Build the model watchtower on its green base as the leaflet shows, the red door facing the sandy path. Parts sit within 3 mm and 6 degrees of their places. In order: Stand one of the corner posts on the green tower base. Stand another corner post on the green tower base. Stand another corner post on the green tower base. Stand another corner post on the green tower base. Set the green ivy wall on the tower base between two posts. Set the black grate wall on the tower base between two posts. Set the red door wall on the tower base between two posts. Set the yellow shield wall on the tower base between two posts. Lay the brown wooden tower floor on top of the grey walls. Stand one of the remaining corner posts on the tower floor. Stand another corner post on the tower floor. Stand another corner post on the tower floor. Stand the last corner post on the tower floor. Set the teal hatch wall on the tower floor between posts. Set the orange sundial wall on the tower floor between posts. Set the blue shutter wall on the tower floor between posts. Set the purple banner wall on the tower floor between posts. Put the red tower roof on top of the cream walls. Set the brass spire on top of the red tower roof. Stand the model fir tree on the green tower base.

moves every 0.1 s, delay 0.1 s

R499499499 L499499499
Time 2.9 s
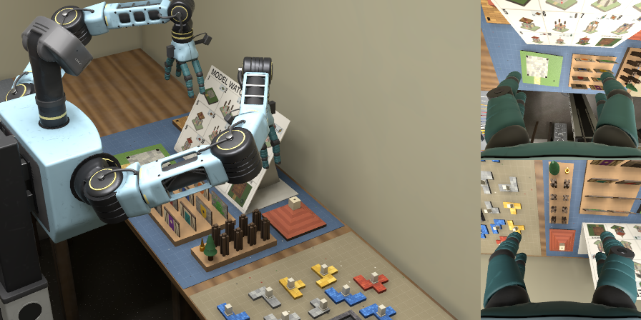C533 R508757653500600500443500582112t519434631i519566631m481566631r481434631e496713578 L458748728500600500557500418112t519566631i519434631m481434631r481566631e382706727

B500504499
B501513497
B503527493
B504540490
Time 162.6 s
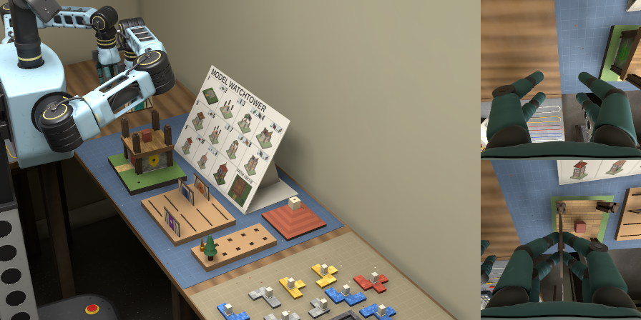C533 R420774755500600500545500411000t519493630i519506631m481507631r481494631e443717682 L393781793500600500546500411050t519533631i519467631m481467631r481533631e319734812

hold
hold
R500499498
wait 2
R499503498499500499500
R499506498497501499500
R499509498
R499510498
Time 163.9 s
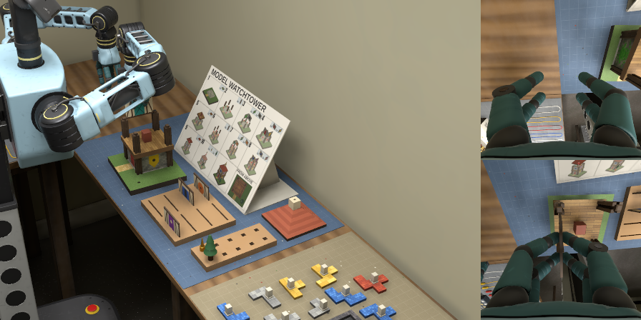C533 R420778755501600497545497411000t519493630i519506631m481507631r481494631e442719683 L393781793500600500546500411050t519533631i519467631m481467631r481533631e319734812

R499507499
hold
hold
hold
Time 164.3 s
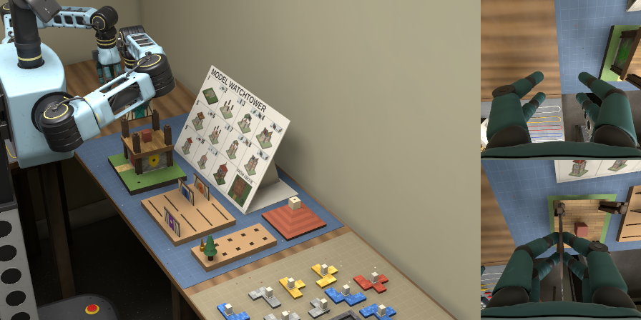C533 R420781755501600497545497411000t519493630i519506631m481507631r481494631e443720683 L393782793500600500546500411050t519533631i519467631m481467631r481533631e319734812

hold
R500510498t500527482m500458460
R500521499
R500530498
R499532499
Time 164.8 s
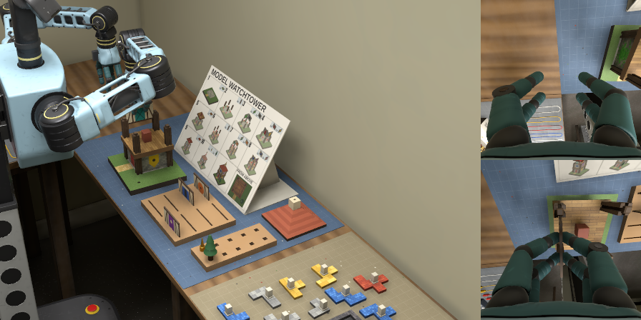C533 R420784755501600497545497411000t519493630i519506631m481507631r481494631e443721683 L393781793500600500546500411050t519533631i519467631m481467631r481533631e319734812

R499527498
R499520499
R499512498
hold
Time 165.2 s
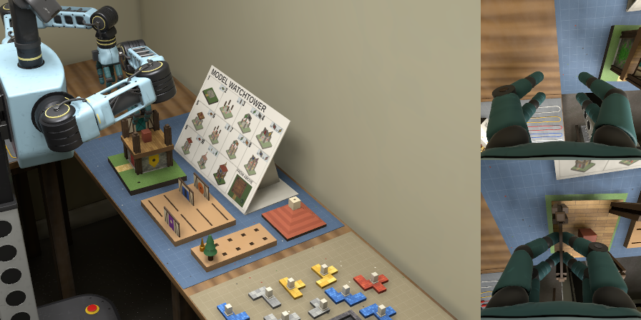C533 R420792755501600497545497411000t519493630i519506631m481507631r481494631e443725684 L393781793500600500546500411050t519533631i519467631m481467631r481533631e319734812

hold
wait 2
Rt500521487i500466473m500465472r500534473
R500498499t500508497i500487493m500486493r500513493
Rt500499500i500501500m500501500r500499500
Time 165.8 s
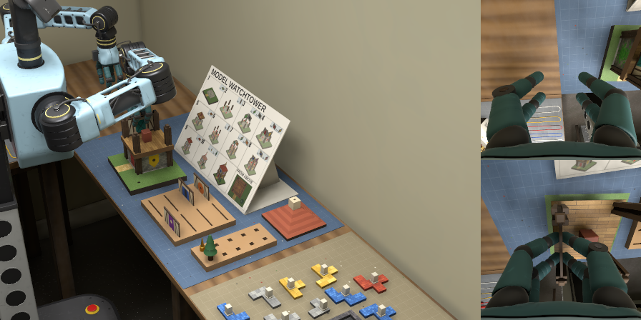C533 R420793755501600497545497411000t519493630i519506631m481507631r481493631e443726684 L393781793500600500546500411050t519533631i519467631m481467631r481533631e319734812

Rt500497500i500503500m500503500r500497500
Rt500495500i500504500m500505500r500496500
Rt500493500i500507499m500508499r500492499
Ri500506500m500506500r500494500
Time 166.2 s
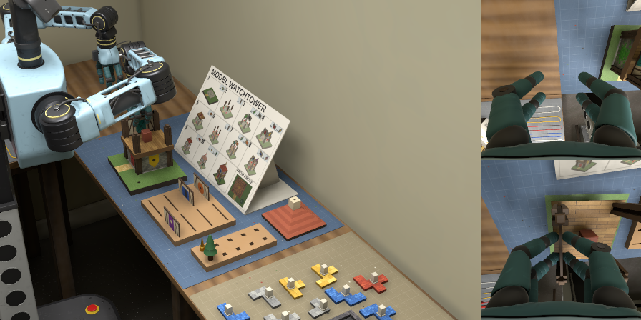C533 R420793755501600497545497411006t519489630i519511631m481511631r481489631e443726684 L393781793500600500546500411050t519533631i519467631m481467631r481533631e319734812

Rt500497500
R499497498
R499487498
R500475498
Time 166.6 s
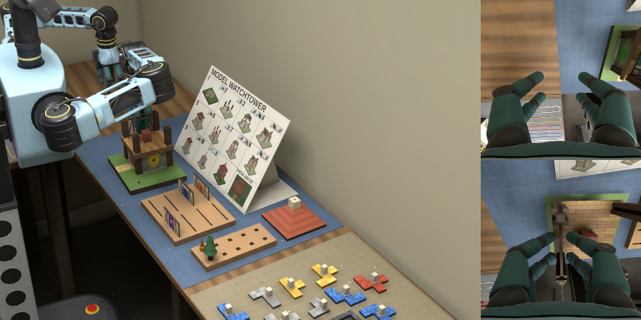C533 R420793755501600497545497411015t519484631i519515631m481516631r481484631e443726684 L393782793500600500546500411050t519533631i519467631m481467631r481533631e319734812

R502469496
R505470492500501500500
R515476480500507500500
R527483468500515500500
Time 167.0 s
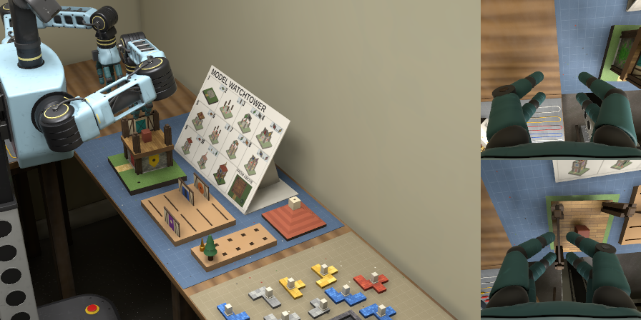C533 R421784754501600498544497410015t519484631i519515631m481516631r481484631e444722682 L393782793500600500546500411050t519533631i519467631m481467631r481533631e319734812

R538491457500524500500
R543496451501532500500
R543501450500536500500
R541504452500539500500
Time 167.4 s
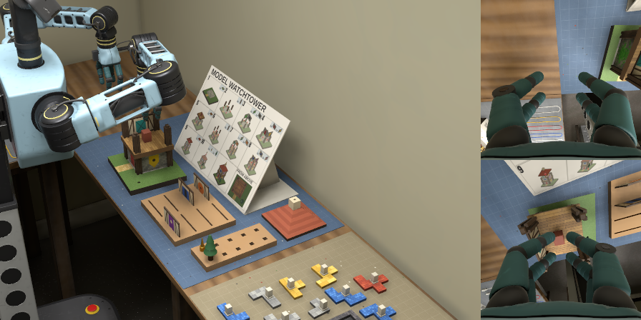C533 R432781742501600499521498402015t519484631i519515631m481516631r481484631e450719671 L393781793500600500546500411050t519533631i519467631m481467631r481533631e319734812

R538507454500540500500
R537508456500541500500
R536510457500541500500
R536511458500540500500
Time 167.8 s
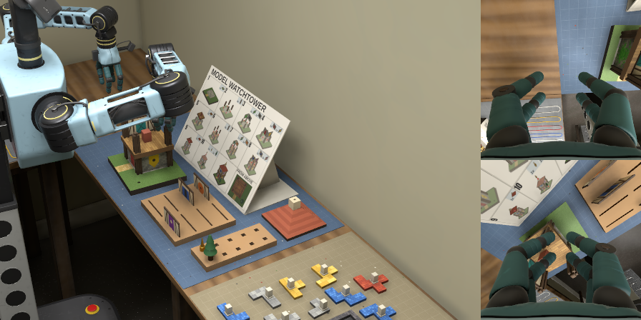C533 R444783729500600499480499402015t519484631i519516631m481516631r481484631e456719656 L393782793500600500546500411050t519533631i519467631m481467631r481533631e319734812

R536514458500540500500e504500460
R536517458500540500500e503504460
R537521456500540499500e501505460
R538526455500539499500
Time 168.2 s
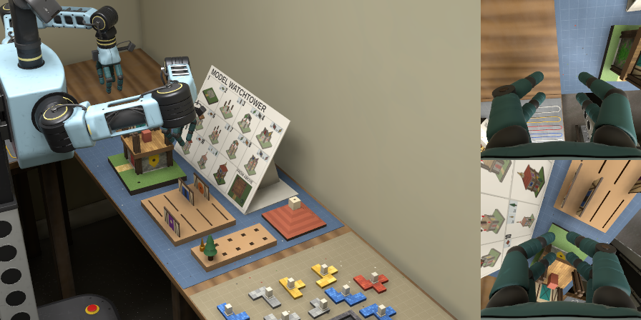C533 R456788717500600500442499419015t519484631i519516631m481516631r481484631e458719643 L393781793500600500546500411050t519533631i519467631m481467631r481533631e319734812

R536534457500533499500
R532539462500527499500
R523541472500517499500
R514538482
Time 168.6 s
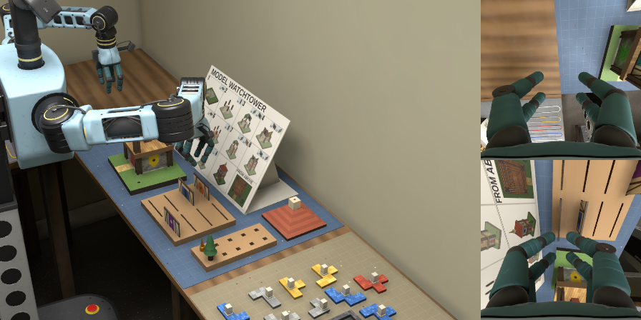C533 R467798705500600500417500444015t519484631i519516631m481516631r481484631e459723632 L393781793500600500546500411050t519533631i519467631m481467631r481533631e319734812

R507528490
R503517495500501500500
hold
hold
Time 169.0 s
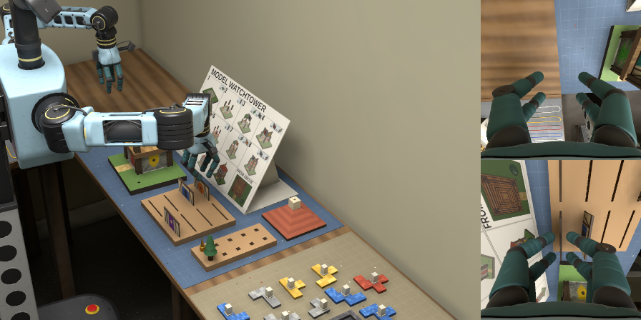C533 R470806702500600500415500448015t519484631i519516631m481516631r481484631e459728629 L393781793500600500546500411050t519533631i519467631m481467631r481533631e319734812

hold
hold
R499508499
R499517499
R499524499
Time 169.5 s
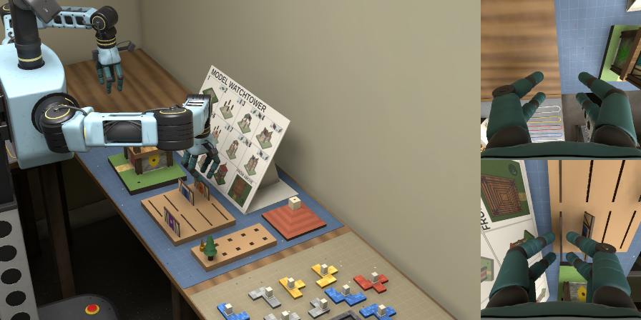C533 R470807702500600500415500448015t519484631i519516631m481516631r481484631e459728629 L393781793500600500546500411050t519533631i519467631m481467631r481533631e319734812

R499526499t500504501i500495500m500494500r500505500
R499521499
Rt500504500i500495500m500494500r500505500
R499506499t500506500i500495500m500494500r500506500
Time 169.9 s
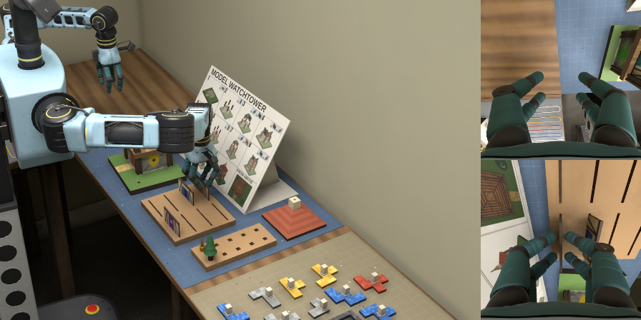C533 R470814702500600500415500448009t519487631i519513631m481512631r481487631e459731631 L393781793500600500546500411050t519533631i519467631m481467631r481533631e319734812

Rt500506500i500495500m500494500r500505500
Rt500505500i500495500m500495500r500506500
Rt500506497i500491496m500490495r500509496
Rt500518489i500473483m500472482r500527483
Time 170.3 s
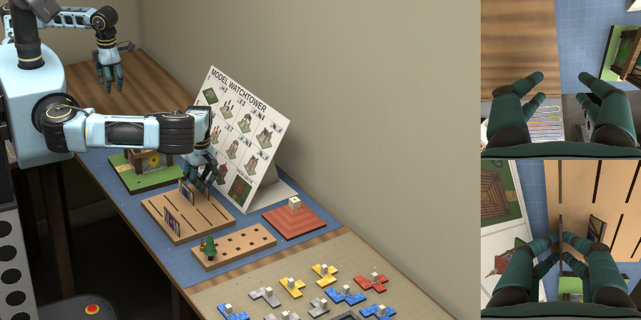C533 R470816702500600500415500448001t519492632i519509632m481508632r481491632e459732631 L393781793500600500546500411050t519533631i519467631m481467631r481533631e319734812

Rt500527480i500461467m500459465r500540466
Rt500530478i500458462m500457460r500542461
Rt500529479i500459463r500541462
R500495499t500528480m500458461
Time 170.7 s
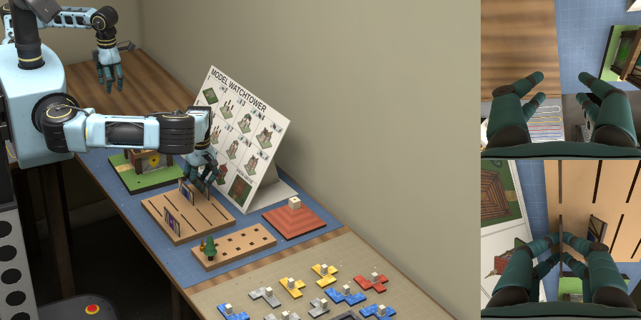C533 R470816702500600500415500448000t519494630i519507630m481507631r481494631e459732631 L393781793500600500546500411050t519533631i519467631m481467631r481533631e319734812

R500487499
R499476503
R499465510e500484506
R497457521500501500500e500479514
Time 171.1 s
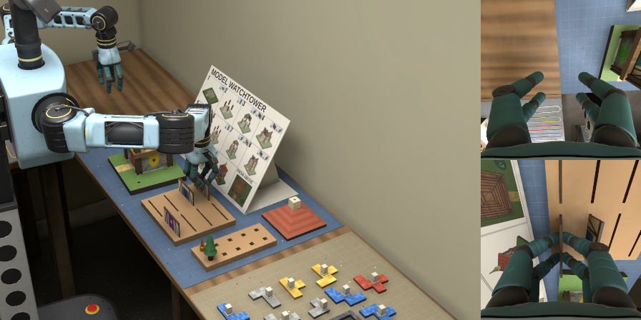C533 R470813702500600500415500448000t519494630i519507630m481507631r481494631e459731631 L393781793500600500546500411050t519533631i519467631m481467631r481533631e319734812

R494451533
R488450543500502500500
R483451550500502500500
R478453553500502500500
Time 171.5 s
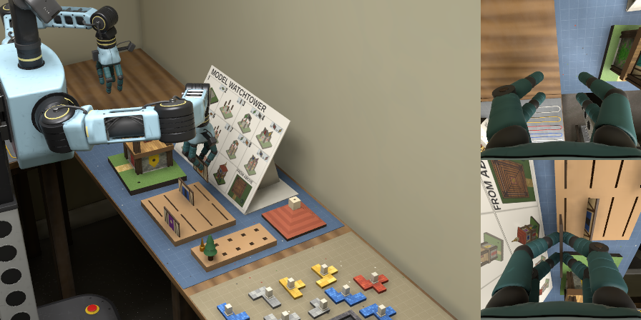C533 R468800710500600500414500449000t519494630i519507630m481506631r481494631e459725636 L393781793500600500546500411050t519533631i519467631m481467631r481533631e319734812

R473455554500502500500
R468457554500503500500
R464460553
R459463551501502500500
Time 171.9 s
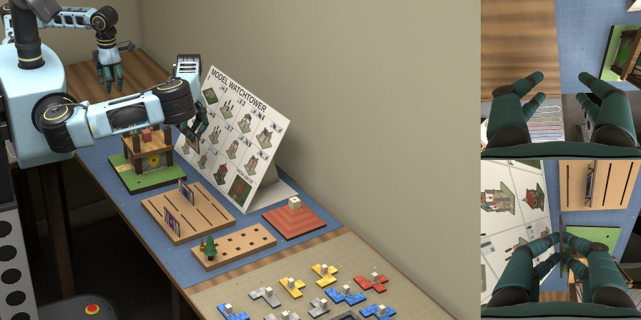C533 R461786726500600499413500451000t519494630i519507630m481506631r481494631e457719651 L393781793500600500546500411050t519533631i519467631m481467631r481533631e319734812

R455466549501502500500
R453471544
R454477537
R461487527
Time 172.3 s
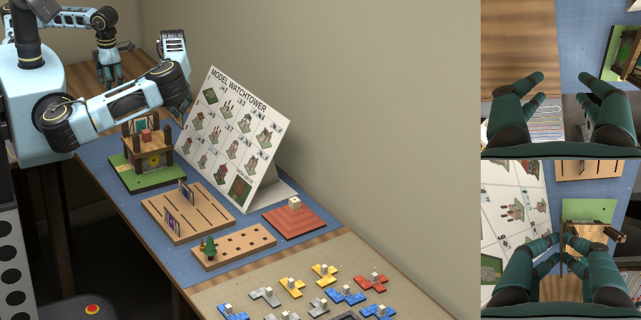C533 R448775742500600499412500453000t519494630i519507630m481506631r481494631e452715665 L393782793500600500546500411050t519533631i519467631m481467631r481533631e319734812

R472497516
R483504508
R491506503
hold
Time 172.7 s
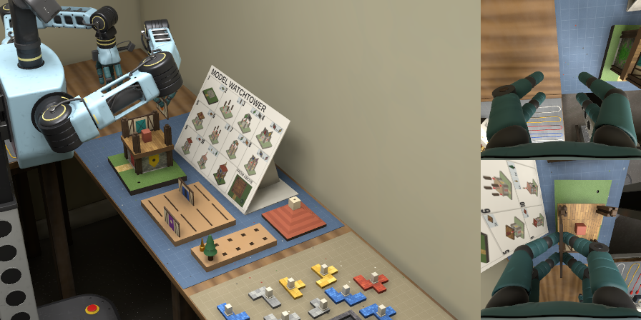C533 R438773749500600500412500453000t519494630i519507630m481506631r481494631e448714673 L393782793500600500546500411050t519533631i519467631m481467631r481533631e320734812

hold
hold
hold
hold
